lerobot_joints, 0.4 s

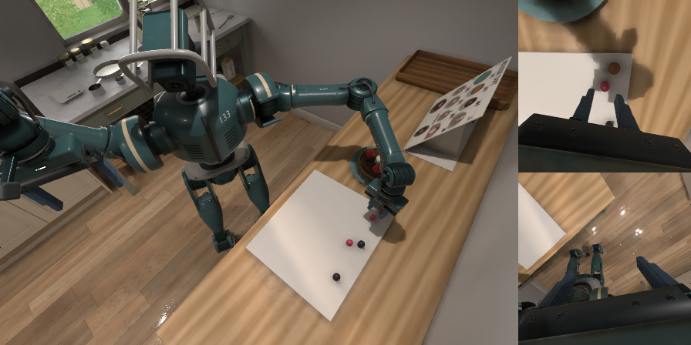R joints -4 136 43 96 -36 110 -143, 311 -277 469, 0 0 -100, 0 -100 0, 110. L joints 93 65 -103 86 -88 80 -57, 482 421 73, 0 1 -100, 98 22 0, 37. Torso joints 415. Base. Camera 698 -22 833, -58 16 -80, 40 91 -11
{"right_j1.pos": -4.2, "right_j2.pos": 136.2, "right_j3.pos": 43.0, "right_j4.pos": 96.2, "right_j5.pos": -36.1, "right_j6.pos": 109.6, "right_j7.pos": -143.2, "right_grip.pos": 100, "left_j1.pos": 93.4, "left_j2.pos": 65.1, "left_j3.pos": -103.5, "left_j4.pos": 85.6, "left_j5.pos": -88.2, "left_j6.pos": 80.0, "left_j7.pos": -57.0, "left_grip.pos": 33, "t1.pos": 414.8, "forward.pos": 0.0, "left.pos": 0.0, "turn_left.pos": 0.0}

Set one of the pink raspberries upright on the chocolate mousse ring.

{"right_j1.pos": -4.2, "right_j2.pos": 136.2, "right_j3.pos": 42.9, "right_j4.pos": 96.2, "right_j5.pos": -36.1, "right_j6.pos": 109.6, "right_j7.pos": -143.2, "right_grip.pos": 100, "left_j1.pos": 88.9, "left_j2.pos": 63.7, "left_j3.pos": -104.1, "left_j4.pos": 83.1, "left_j5.pos": -88.6, "left_j6.pos": 75.1, "left_j7.pos": -58.0, "left_grip.pos": 33, "t1.pos": 414.8, "forward.pos": -0.1, "left.pos": 0.1, "turn_left.pos": 0.0}
